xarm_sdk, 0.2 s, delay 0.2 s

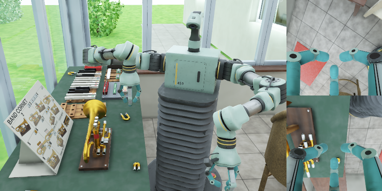R 402 -219 219, 0 0 -100, 11 99 0, 31, tips 0 -24 147, 21 12 147, -20 12 147. L 669 243 96, 25 11 -96, -7 -99 -14, 24, tips 0 20 133, 17 -10 132, -17 -10 133. Base. Camera 1351 197 735, -85 -31 -43, -35 94 0
right.set_servo_cartesian([401.6, -219.1, 218.5, -180.0, -0.1, 173.7])
right.set_gripper_position(188)
right.move_thumb(0.0, -24.1, 146.8)
right.move_index(20.6, 12.0, 146.6)
right.move_middle(-20.1, 11.6, 146.9)
left.set_servo_cartesian([669.5, 242.7, 95.6, -172.0, -13.9, -5.9])
left.set_gripper_position(142)
left.move_thumb(0.0, 19.7, 132.7)
left.move_index(17.1, -9.8, 132.4)
left.move_middle(-17.3, -10.1, 132.6)
base.move(0.0, 0.0, 0.0)

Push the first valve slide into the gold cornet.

right.set_servo_cartesian([401.1, -220.4, 218.4, -180.0, -0.1, 173.7])
right.set_gripper_position(191)
right.move_thumb(0.0, -24.7, 147.2)
right.move_index(21.1, 11.8, 146.6)
right.move_middle(-20.4, 11.7, 147.1)
left.set_servo_cartesian([669.0, 241.3, 96.2, -172.0, -13.9, -5.9])
left.set_gripper_position(143)
left.move_thumb(0.0, 19.5, 132.8)
left.move_index(17.6, -10.1, 132.8)
left.move_middle(-17.6, -10.2, 132.8)
base.move(5.5, 9.6, -1.7)
